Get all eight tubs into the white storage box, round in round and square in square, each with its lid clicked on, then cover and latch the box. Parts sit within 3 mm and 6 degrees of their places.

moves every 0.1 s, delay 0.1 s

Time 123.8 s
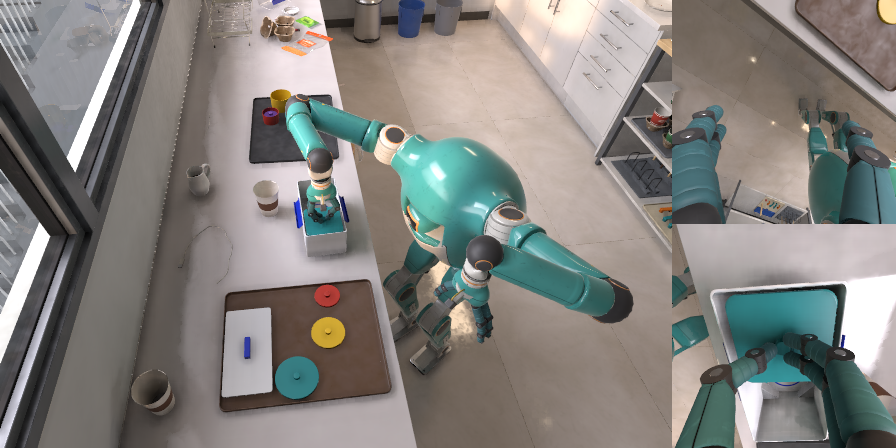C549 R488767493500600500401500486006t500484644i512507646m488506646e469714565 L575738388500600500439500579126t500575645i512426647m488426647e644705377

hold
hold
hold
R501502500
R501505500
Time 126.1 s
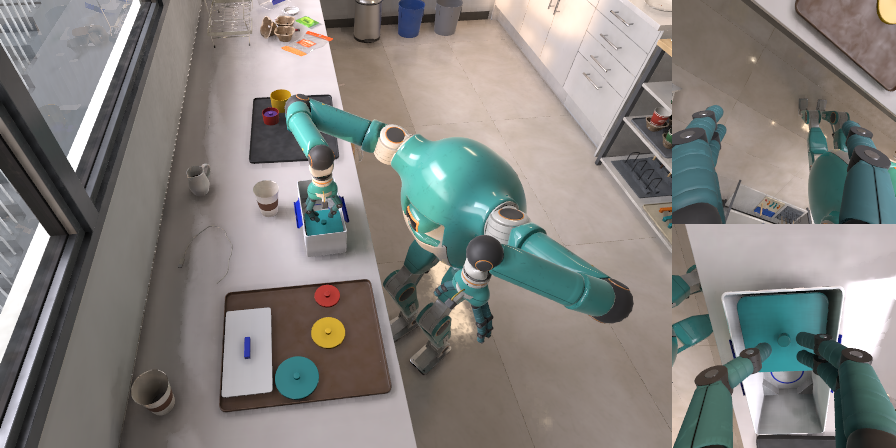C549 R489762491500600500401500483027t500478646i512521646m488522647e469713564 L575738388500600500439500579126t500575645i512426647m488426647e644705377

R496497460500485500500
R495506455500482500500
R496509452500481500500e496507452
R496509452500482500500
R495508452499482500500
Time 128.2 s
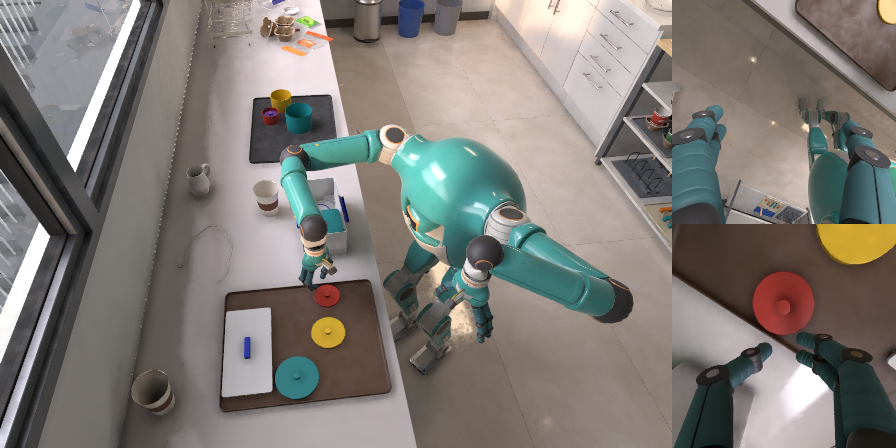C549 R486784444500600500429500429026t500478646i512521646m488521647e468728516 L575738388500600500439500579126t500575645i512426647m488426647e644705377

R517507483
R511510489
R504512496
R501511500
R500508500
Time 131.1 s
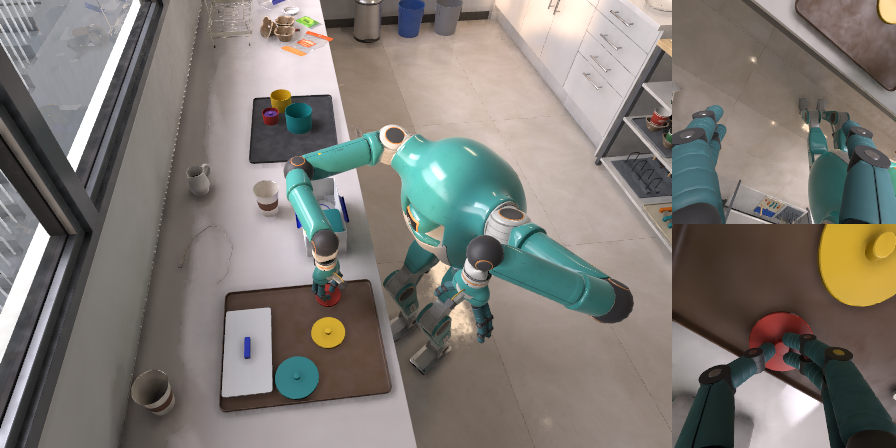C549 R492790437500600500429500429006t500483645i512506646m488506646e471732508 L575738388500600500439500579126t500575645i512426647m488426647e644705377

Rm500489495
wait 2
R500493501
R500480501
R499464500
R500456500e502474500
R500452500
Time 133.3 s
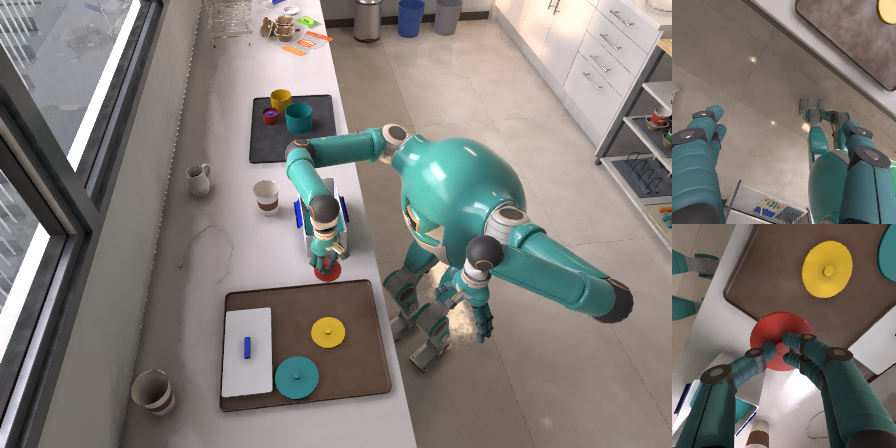C549 R492757437500600501430500429006t500483645i512506646m488506646e474715507 L575738388500600500439500579126t500575645i512426647m488426647e644705377

B500499498
B501495492
R499500500 B501490483
B502485473
B503480465
B503476458
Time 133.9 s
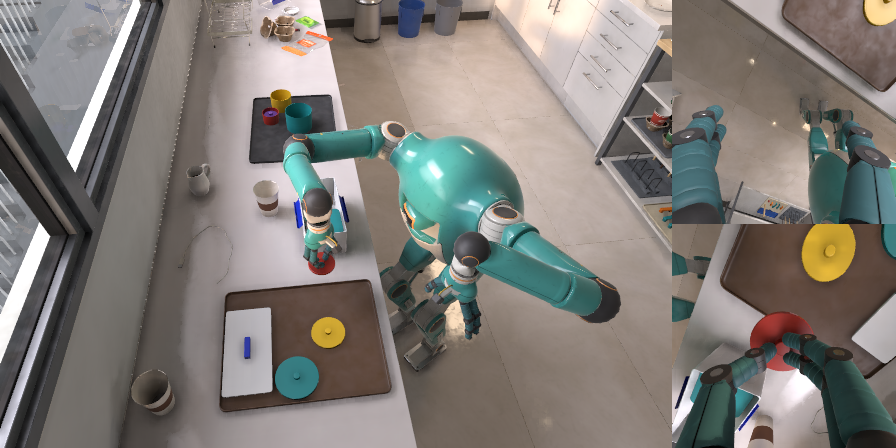C549 R485757447500600501426500433006t500483645i512506646m488506646e470715521 L564738393500600500444500583126t500575645i512426647m488426647e629705379

B503473451
B503470445
B504467441
B504465438
B504464435
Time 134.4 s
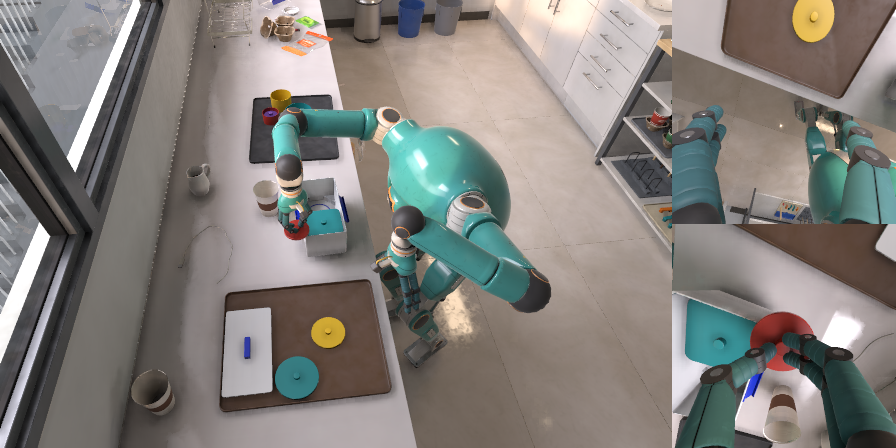C549 R466757479500600500415500448006t500483645i512506646m488506646e465715551 L535738412500600500460500592126t500575645i512426647m488426647e599705385

B504463434
B504463434
B503464436
B503466439
B503469443
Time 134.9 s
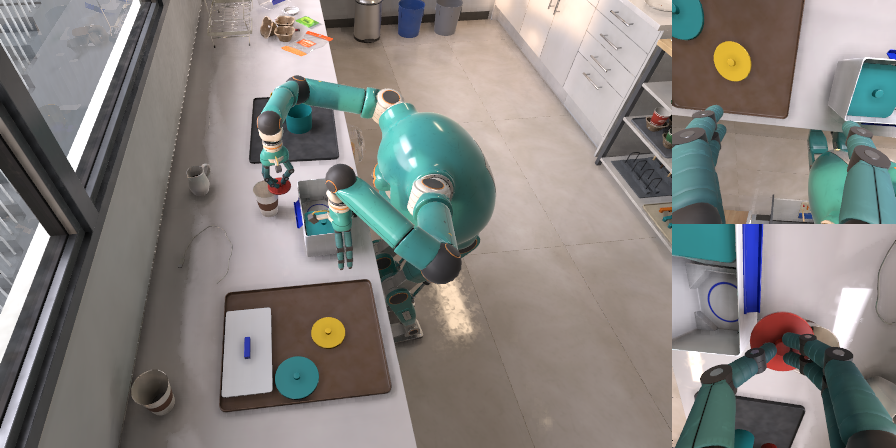C549 R450757528500600500405500470006t500483645i512506646m488506646e467715599 L500738447501600500484500599126t500575645i512426647m488426647e555705404

B504472449
B503475455
B503479462
B502483469
B502488478
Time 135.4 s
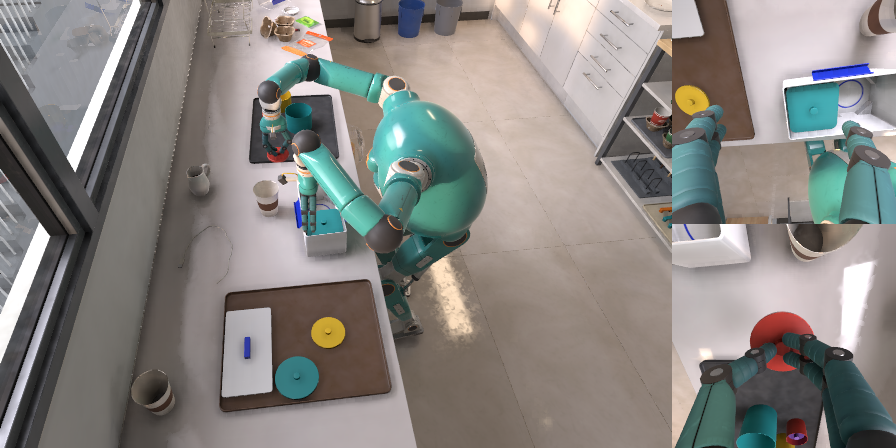C549 R446757567500600500401500489006t500483645i512506646m488506646e476715633 L480738477501600500503500600126t500575645i512426647m488426647e527705425

B501493487
hold
hold
R499500510500503500500 B500500500
R497500524500506500500
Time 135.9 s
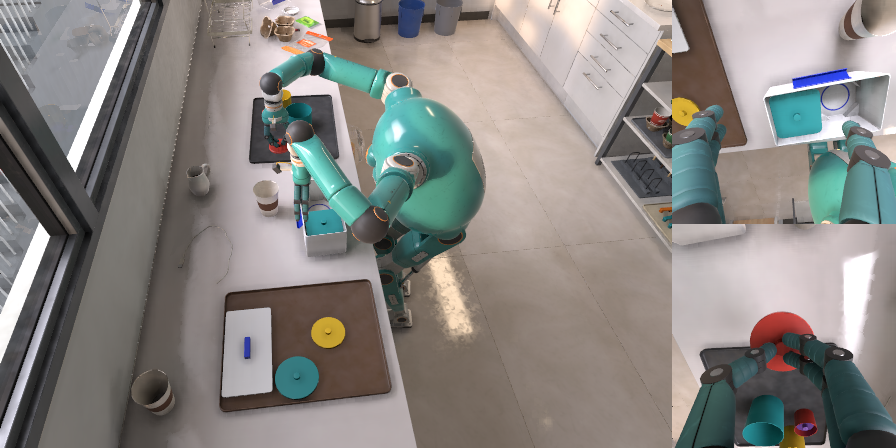C549 R447757576500600500400500493006t500483645i512506646m488506646e479715641 L476738485500600500507500600126t500575645i512426647m488426647e521705431

R495501538500509500500
R495501545500512500500
R494501549500514500500
R494500551500515500500
R494500553500515500500e521499534
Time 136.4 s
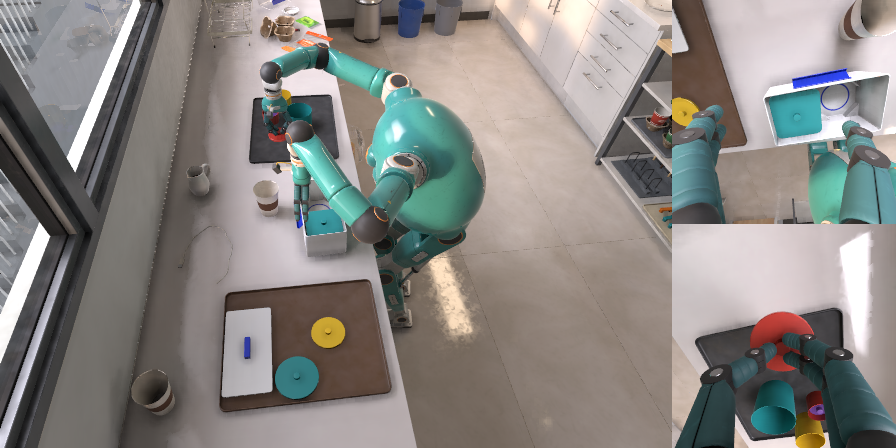C549 R444757599500600500401500515006t500483645i512506646m488506646e487716660 L476738485500600500507500600126t500575645i512426647m488426647e521705431

R494500554500515500500e522497531
R493501553501515500500t500516493i500486493
R493501553501514500500
R493501553500513500500
R493500553500512500500
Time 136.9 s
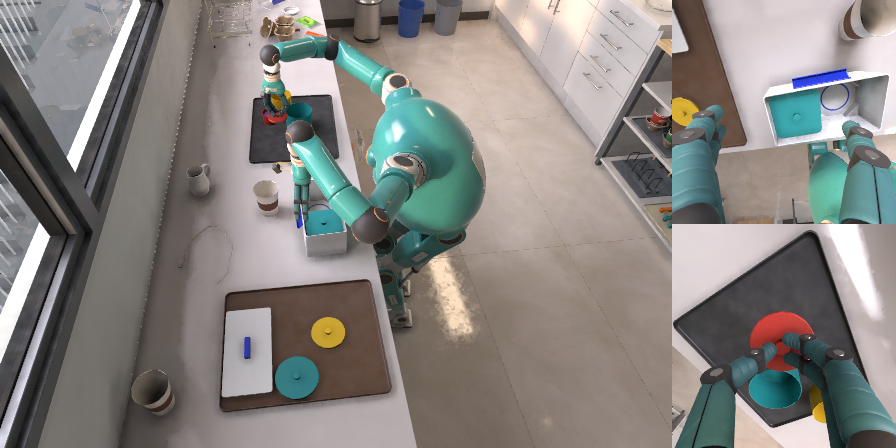C549 R441757626500600500408500539006t500483645i512506646m488506646e496716672 L476738485500600500507500600126t500575645i512426647m488426647e520705431

R494500553500512500500
R494501553500513500500e516499514
R493501553501514500500e513497510
R493502551501513500500
R495509542500511500500
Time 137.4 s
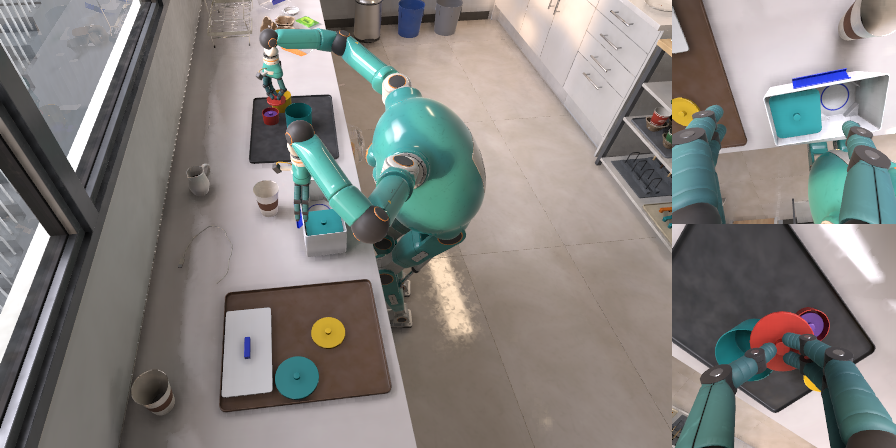C549 R437758655500600500420500561006t500483645i512506646m488506646e505716681 L476738485500600500507500600126t500575645i512426647m488426647e521705431

R496515530500508501500
R498518516501504501500
R499515505
R500510500
R500506499
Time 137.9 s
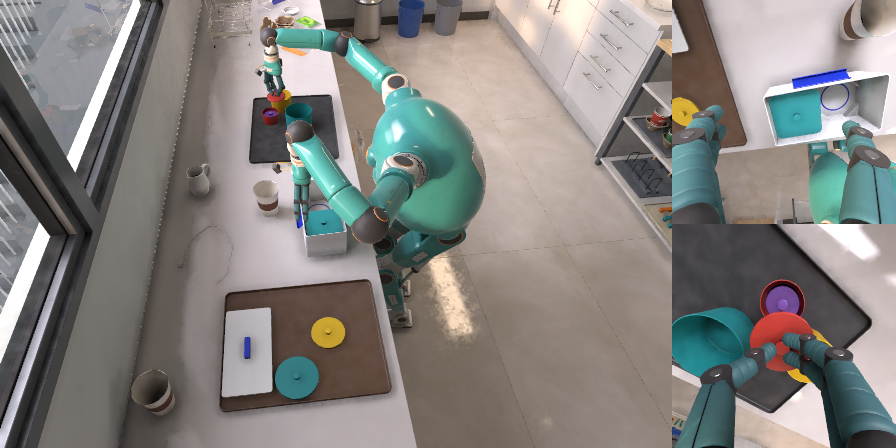C549 R435765669500600500429500570006t500483645i512506646m488506646e507719683 L476738485500600500507500600126t500575645i512426647m488426647e520705431

hold
hold
hold
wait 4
R493501493
R486502487
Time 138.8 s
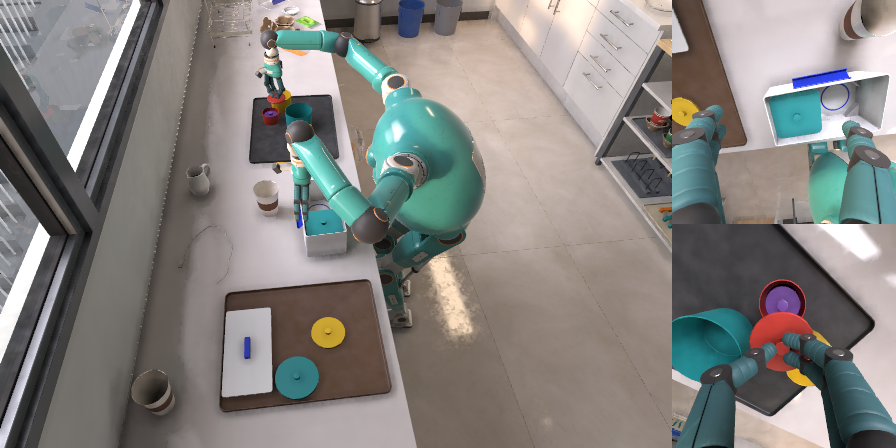C549 R435766669500600500428500570006t500483645i512506646m488506646e506720683 L476738485500600500507500600126t500575645i512426647m488426647e520705431

R484505485500501500500
R485508487
R490513492
R496516496
R499517499
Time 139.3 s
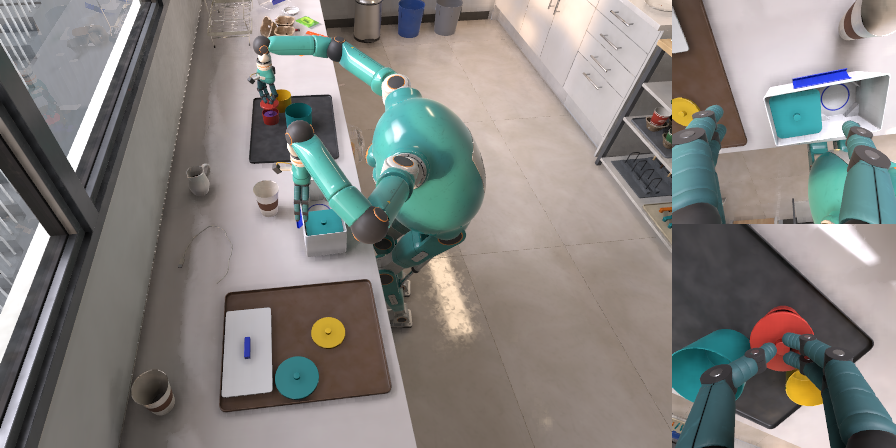C549 R428771662500600500429500570006t500483645i512506646m488506646e500723678 L476738485500600500507500600126t500575645i512426647m488426647e520705431

R500515500
R500512500
R500507500499500500500
hold
hold
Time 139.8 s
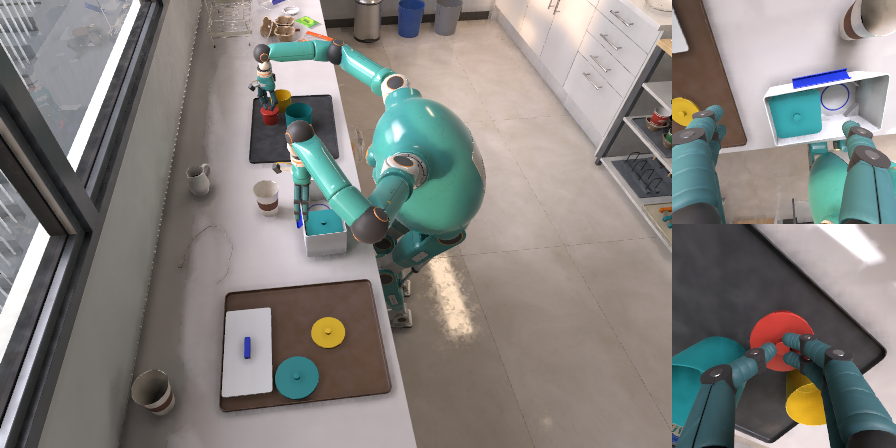C549 R428777662500600500429500570006t500483645i512506646m488506646e500725679 L476738485500600500507500600126t500575645i512426647m488426647e520705431

hold
R500503500e500498500
R500505500e500498500
R500506500
R500507500
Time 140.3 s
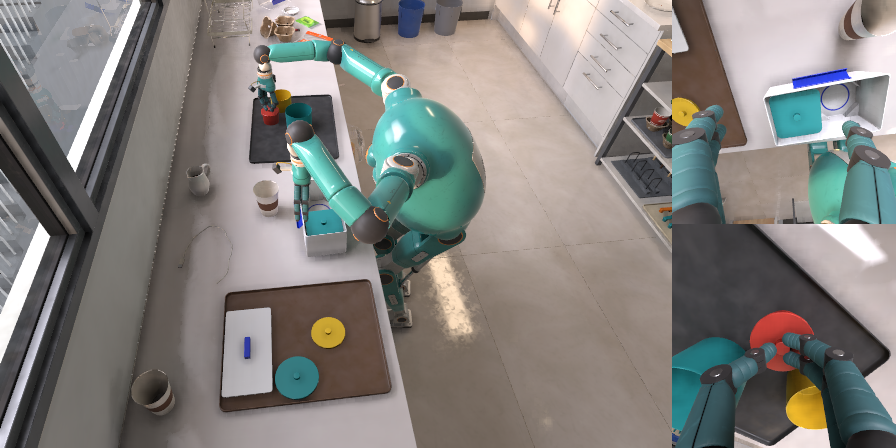C549 R428778662500600500429500570006t500483645i512506646m488506646e501725679 L476738485500600500507500600126t500575645i512426647m488426647e520705431

R500508500m500490496
R500507500
R500508500
hold
R500508500
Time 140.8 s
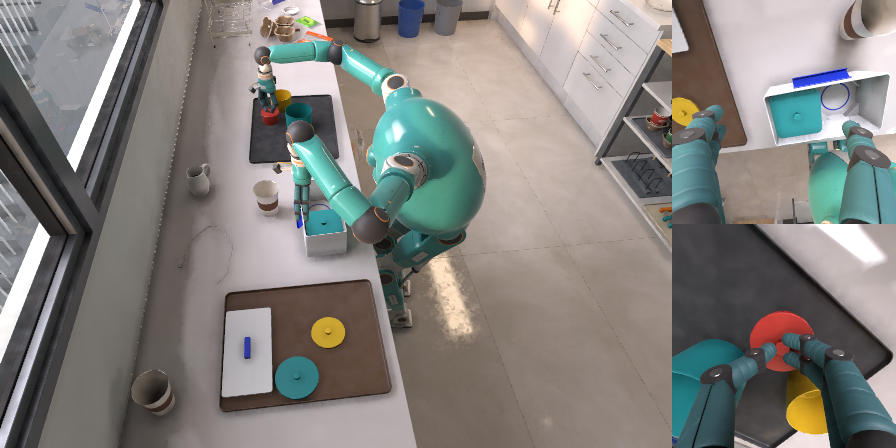C549 R428780662499600499429500570006t500483645i512506646m488506646e501725679 L476738485500600500507500600126t500575645i512426647m488426647e520705431

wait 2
R500498500
R500486500
R500469500
R501458501
R503454507500499500500
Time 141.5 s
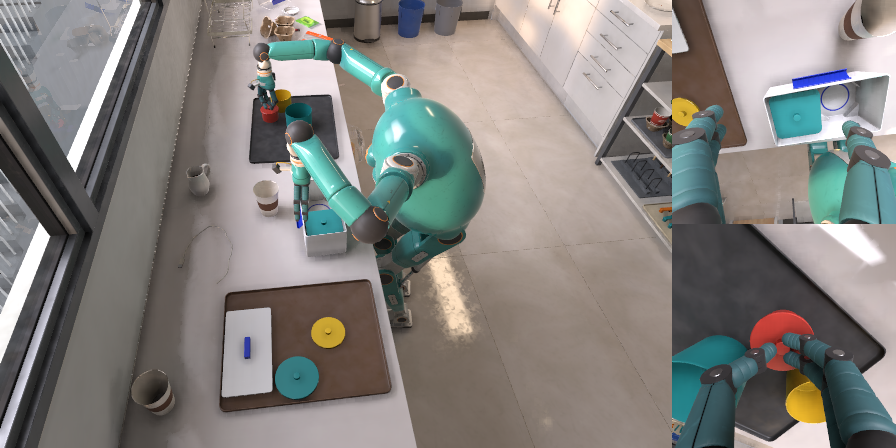C549 R428771662500600499429500570006t500483645i512506646m488506646e500721678 L476738485500600500507500600126t500575645i512426647m488426647e520705431

R506457516
R510467529500497500500
R514478539500494500500e514488509
R517488545501493500500e517491512
R518493546501493500500
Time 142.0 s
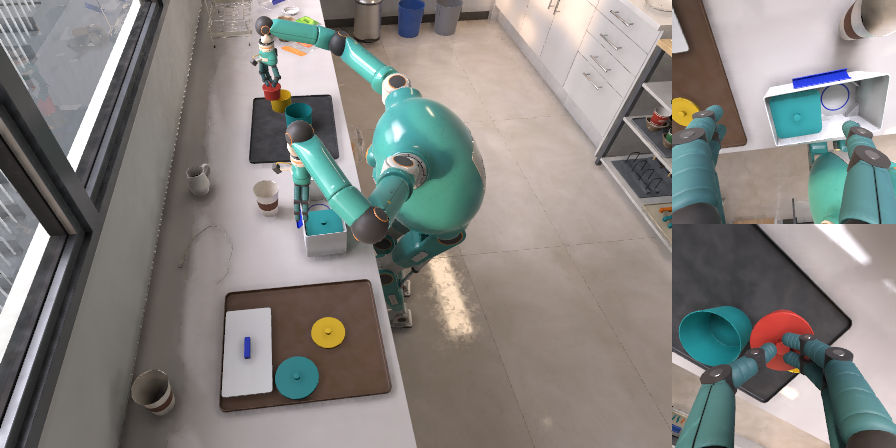C549 R432754674500600499426501567006t500483645i512506646m488506646e504715680 L476738485500600500507500600126t500575645i512426647m488426647e520705431

R518495546500494500500
R516496544500495500500
R512506535501496500500
R508515523501497500500
R504516511
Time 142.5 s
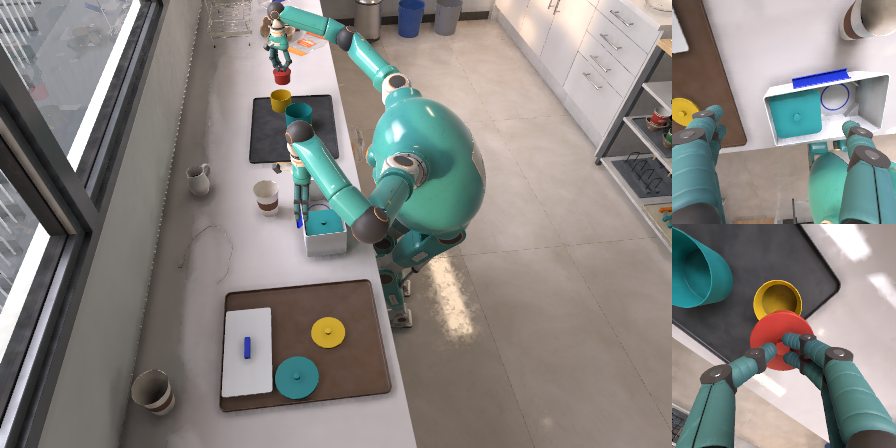C549 R441752698500600500419500558006t500483645i512506646m488506646e512714685 L476738485500600500507500600126t500575645i512426647m488426647e520705431

R501513503
R500509500
R500505499
hold
hold
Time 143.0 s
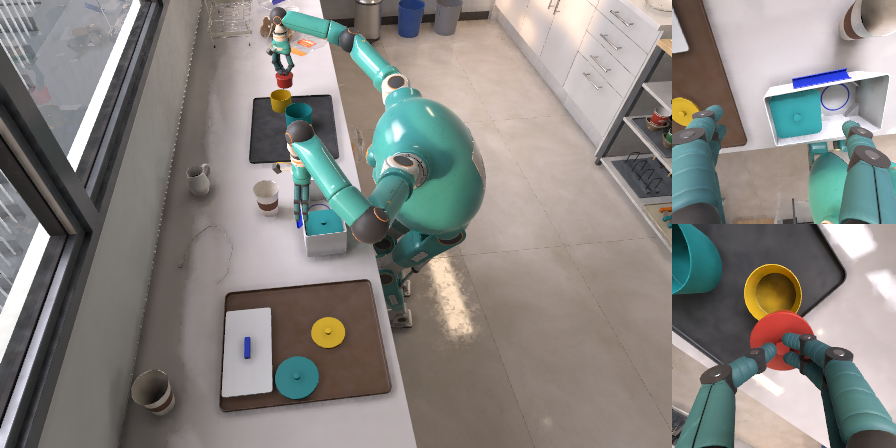C549 R442759700500600500418500557006t500483645i512506646m488506646e514717687 L476738485500600500507500600126t500575645i512426647m488426647e520705431

hold
R496501490
R492503479
R490508472
R490514472499500500500e496502497
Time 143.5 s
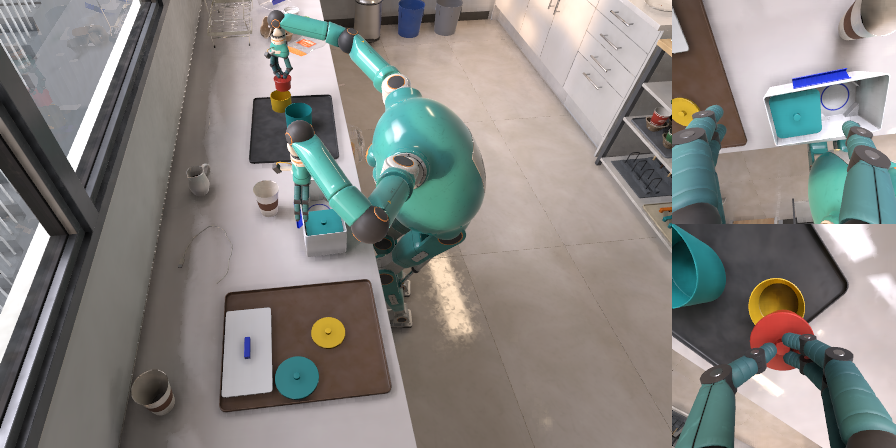C549 R440760694500600500418500557006t500483645i512506646m488506646e513717687 L476738485500600500507500600126t500575645i512426647m488426647e520705431

R493524481
R497532493
R500534500
R500529501
R500520500m500489495
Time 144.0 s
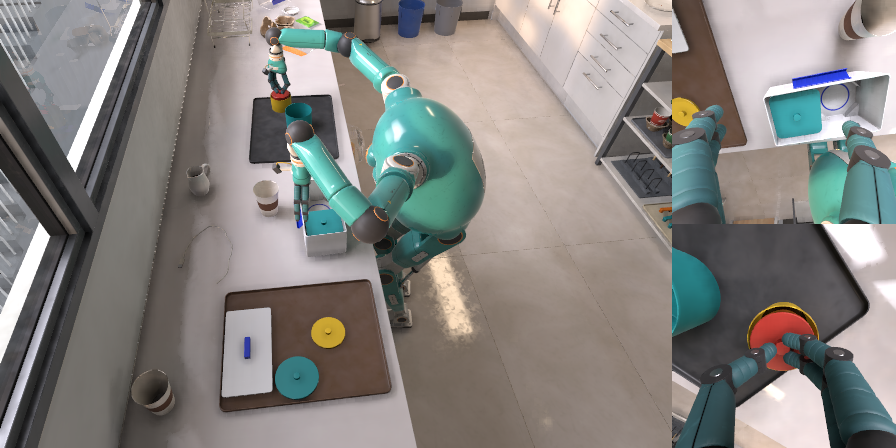C549 R438774688500600500418500557006t500483645i512506646m488506646e512721687 L476738485500600500507500600126t500575645i512426647m488426647e521705431

R500513499
R500507500
R500504500
R500505500
R500505500500500500500
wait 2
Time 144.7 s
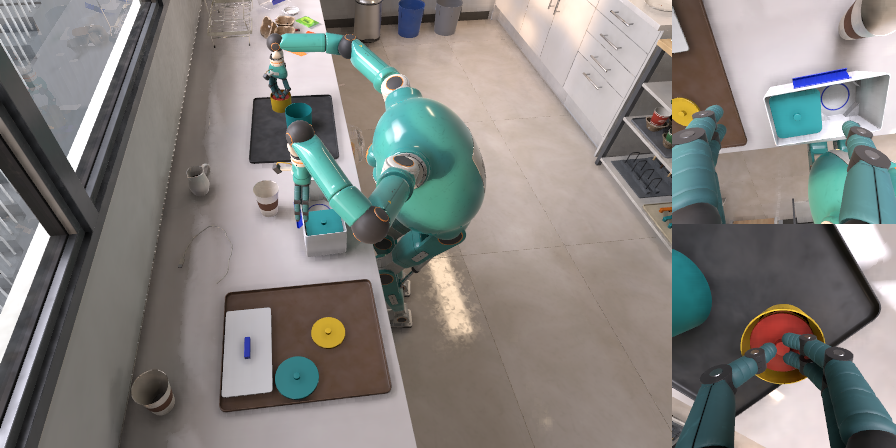C549 R438779688500600500418500557006t500483645i512506646m488506646e512724688 L476738485500600500507500600126t500575645i512426647m488426647e521705431

R500502501t500508497i500493497m500494498
R500500501t500499500i500499500m500499500
Rt500498500i500501500m500502500
R500499500t500498500i500503500m500503500
Rt500497500i500504500m500504500
R501497499t500493500i500512500m500512500
R502495499i500514500m500514500
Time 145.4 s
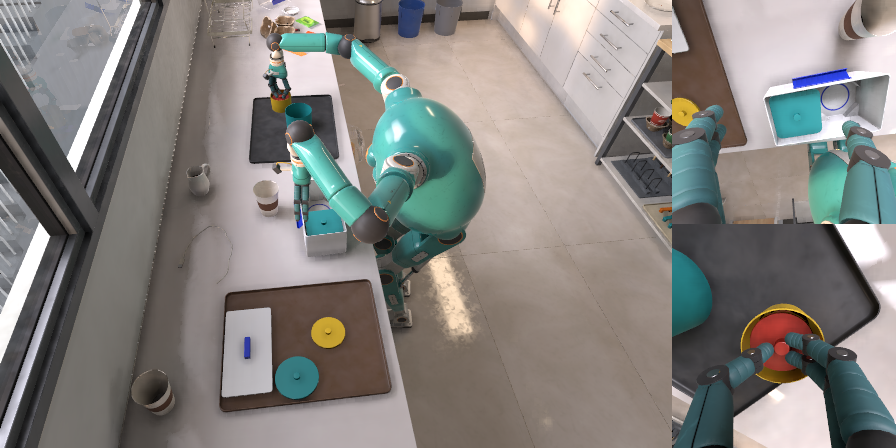C549 R438778688500600500418500557016t500478645i512511646m488511646e512723688 L476738485500600500507500600126t500575645i512426647m488426647e521705431

R502492499t500498500i500510500m500510500
R501485499t500502500
R502479499500499500500t500504500i500501500
R509476495500497500500
R517478491500494500500t500501500
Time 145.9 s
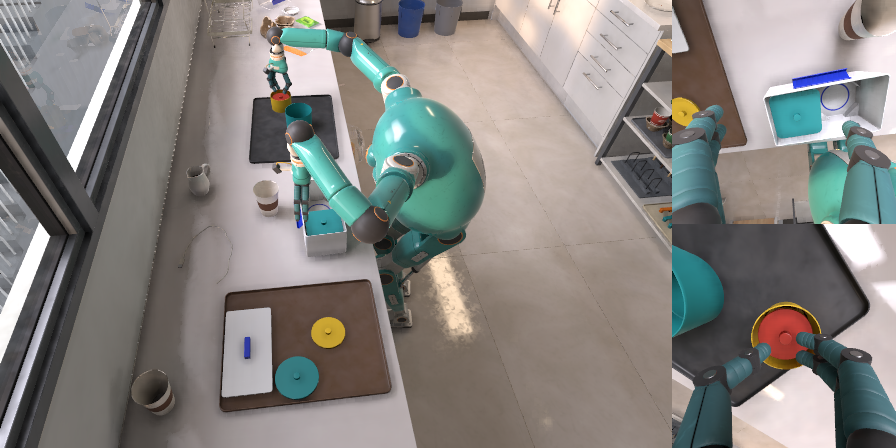C549 R439771687500600500417500556026t500477645i512521646m488521646e513721688 L476738485500600500507500600126t500575645i512426647m488426647e521705431

R523486488500491500500
R525496488500491500500
R516500492500495500500
R505500497500498499500
hold
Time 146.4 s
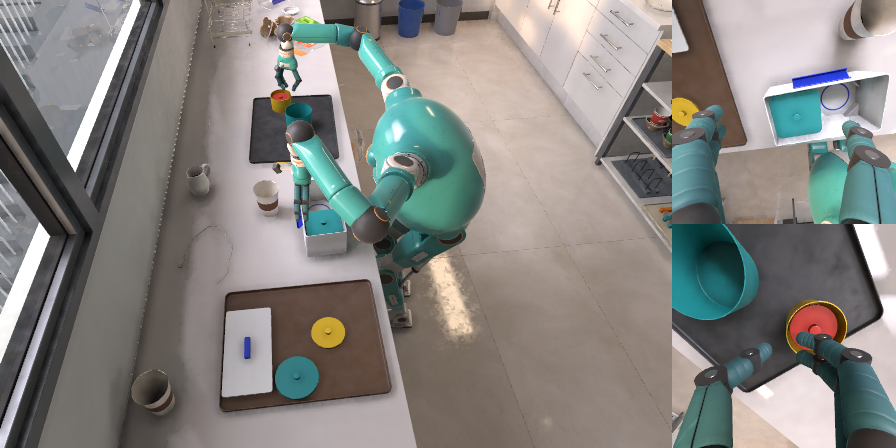C549 R449766682499600500411499546026t500478645i512521646m488521646e523718692 L476738485500600500507500600126t500575645i512426647m488426647e521705431

hold
hold
hold
B500501502
B500502507
B500504516
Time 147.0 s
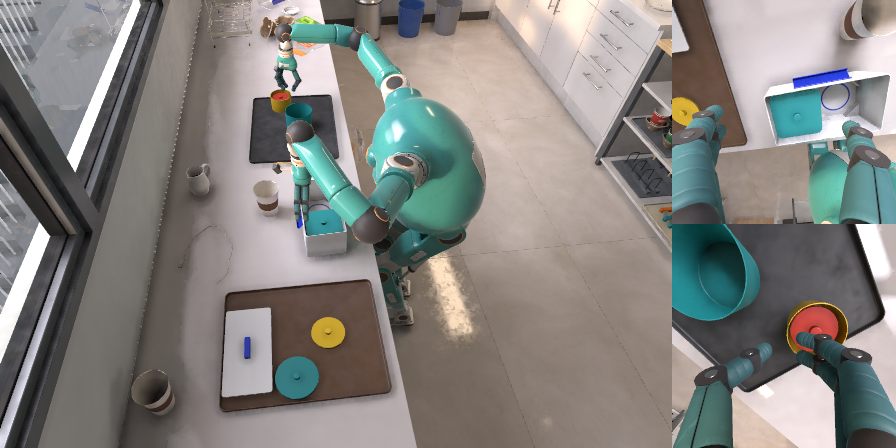C549 R448766680500600500410500545026t500478645i512521646m488521646e521718691 L477738484500600500506500600126t500575645i512426647m488426647e522705430

B499507525
B499510533
B499512540
B499514547
B499516554
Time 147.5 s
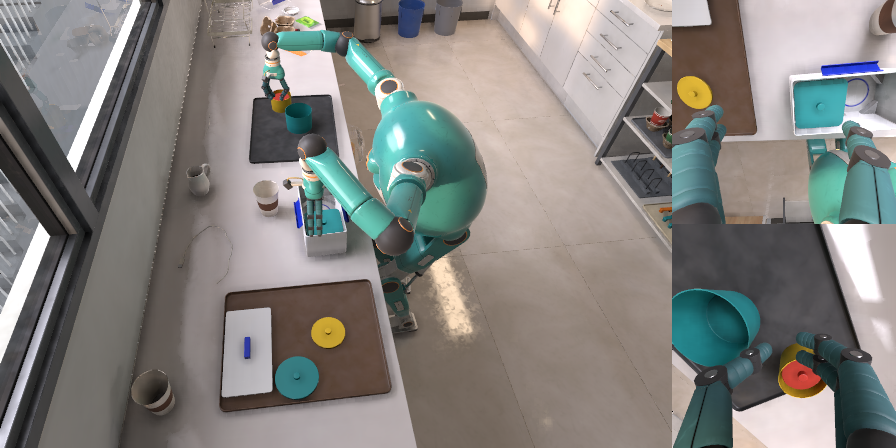C549 R435766661500600500406500534026t500478645i512521646m488521646e509718682 L486738469500600500495500600126t500575645i512426647m488426647e534705422

B498517560
B498519566
B498520570
B498522574
B497523577
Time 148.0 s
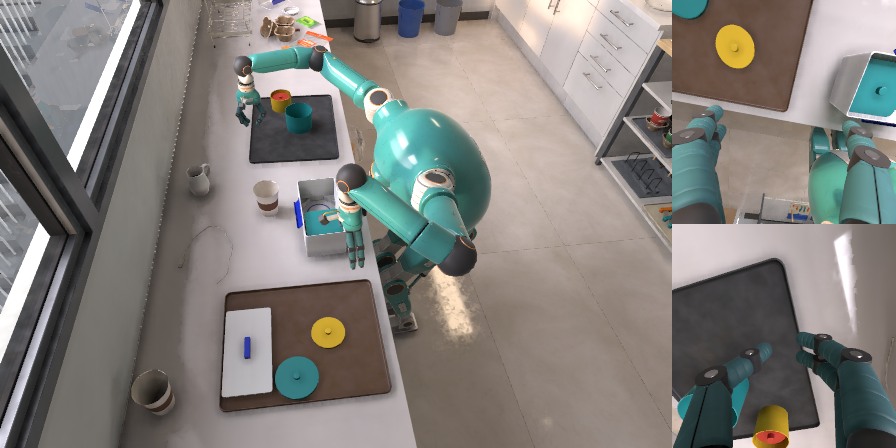C549 R415766614500600500401500510026t500478645i512521646m488521646e482718653 L512738440500600500471500596126t500575645i512426647m488426647e569705407

B497523580
B497523581
B497524582
B497524582
B497523580
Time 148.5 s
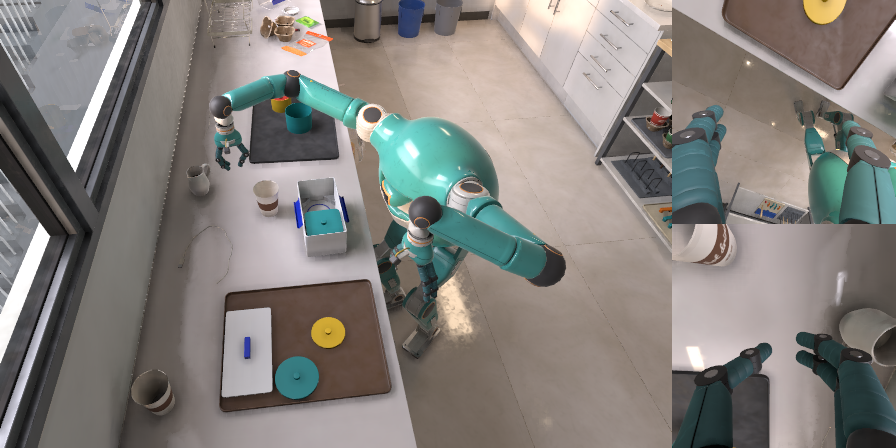C549 R408766543501600500403501476026t500478645i512521646m488521646e457718599 L558738412500600500440500580126t500575645i512426647m488426647e627705400

B497522578
B498522575
B498521572
B498519567
B498518562
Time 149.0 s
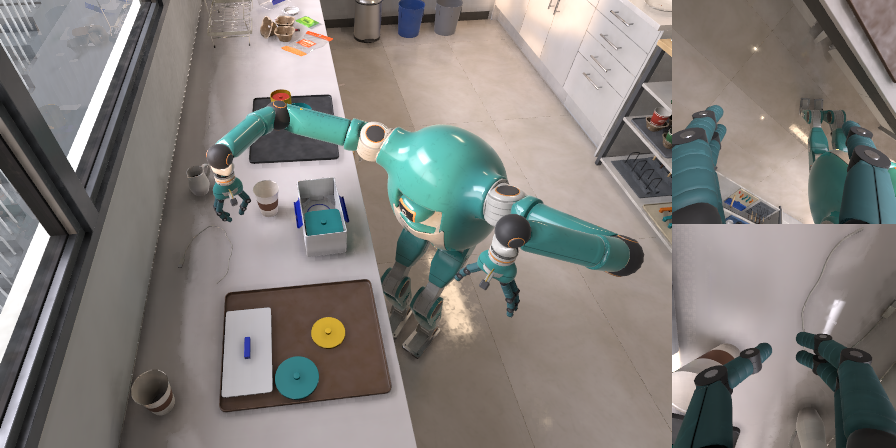C549 R421766486500600500413500450026t500478645i512521646m488521646e452718553 L601738402500600500420500560126t500575645i512426647m488426647e670705410

B498516556
B499514549
R500501500499500500500 B499512542
R499501500 B499510534
B499508527
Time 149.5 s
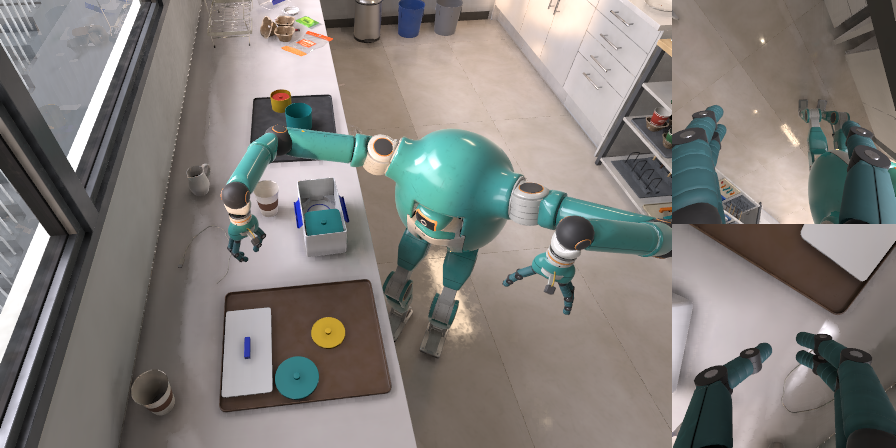C549 R435766455500600500423500436026t500478645i512521646m488521646e455718529 L627738402500600500411500546126t500575645i512426647m488426647e692705420

B500506519
B500503510
hold
hold
hold
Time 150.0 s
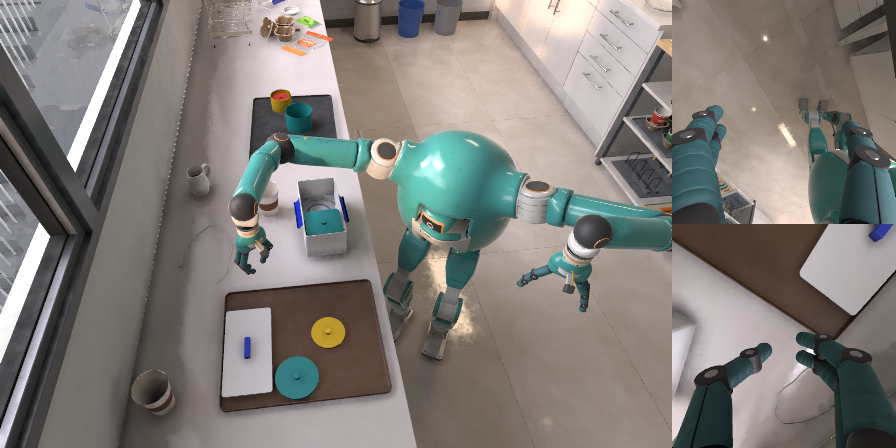C549 R440766447500600499426500433026t500478645i512521646m488521646e457718519 L634738403500600500409500542126t500575645i512426647m488426647e701705425

hold
hold
R508502493500498500500
R518504485500495500500
R527505477500492500500
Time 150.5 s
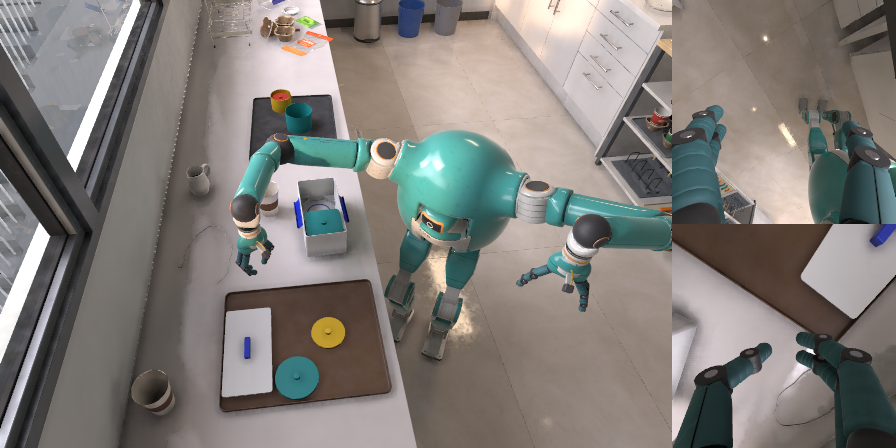C549 R443767445500600499428500431026t500478645i512521646m488521646e457718518 L634738403500600500409500542126t500575645i512426647m488426647e700705425

R533506471501490500500
R538508468501489501500
R540508466500488501500
R540508466500489500500e508506467
R540508466500491499500e511503465
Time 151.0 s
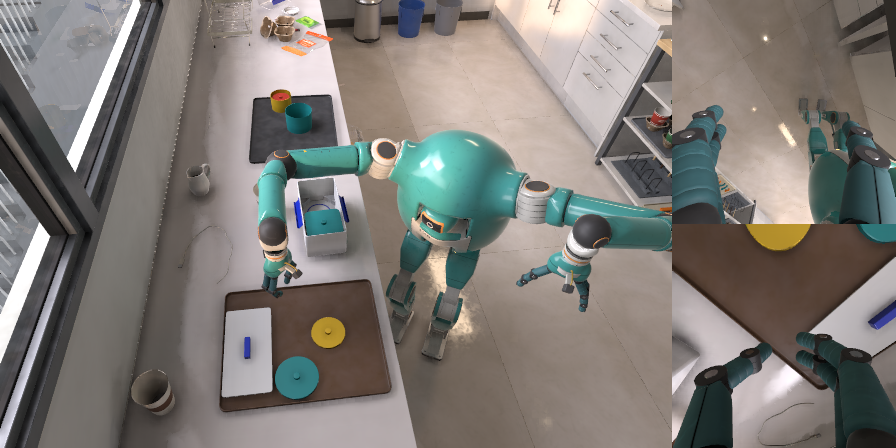C549 R465771426500600500444500417026t500478645i512521646m488521646e460722500 L634738403500600500409500542126t500575645i512426647m488426647e700706425

R540508465500491500500
R538509466499490500500
R531518474500492500500
R522520481499494500500
R511519491
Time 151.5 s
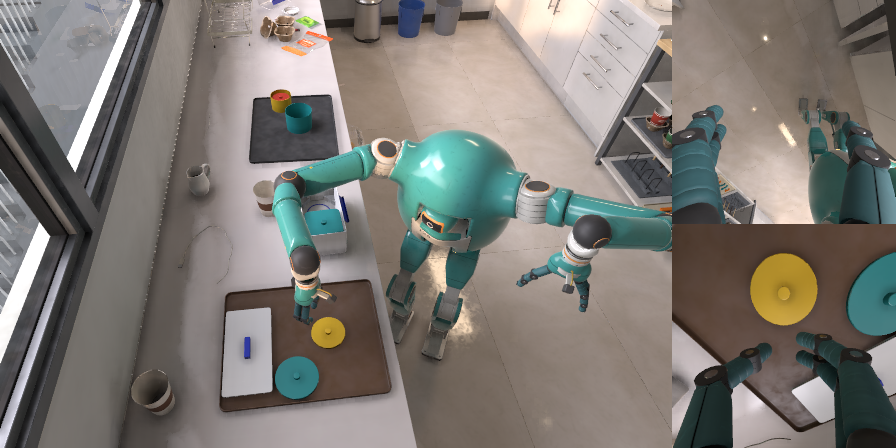C549 R483778411500600500458500409026t500478645i512521646m488521646e467727483 L634738403500600500409500542126t500575645i512426647m488426647e701705425

R503516497
R500510500
R500506500
hold
hold
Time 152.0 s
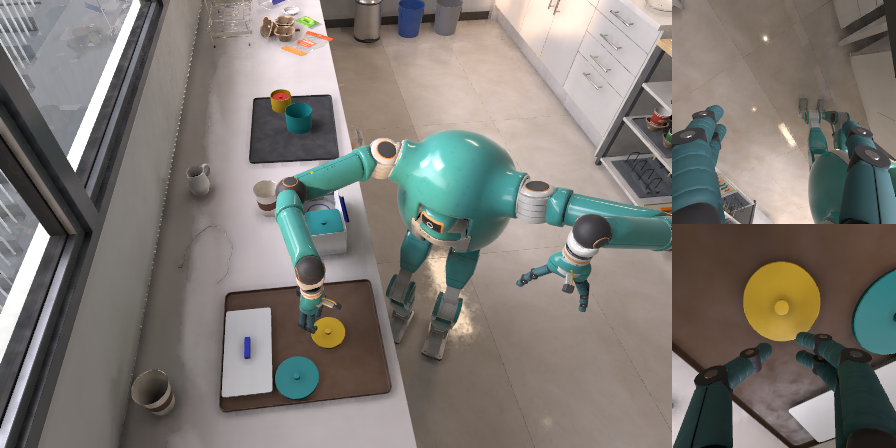C549 R484783410500600500458500409026t500478645i512521646m488521646e467729483 L634738403500600500409500542126t500575645i512426647m488426647e701705425

hold
hold
hold
R499500501
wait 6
R511502495
R522504491
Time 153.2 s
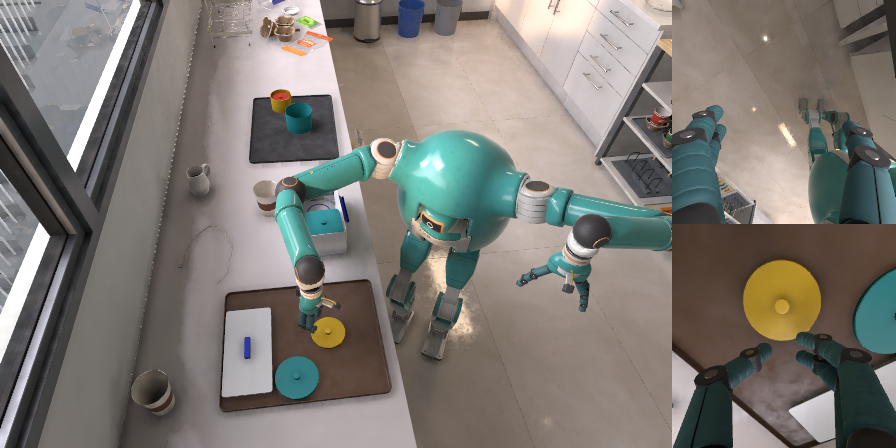C549 R484784410500600500458500409026t500478645i512521646m488521646e468730482 L634738403500600500409500542126t500575645i512426647m488426647e701705425

R524508491
R519512492
R510513496
R503511499
R501508500
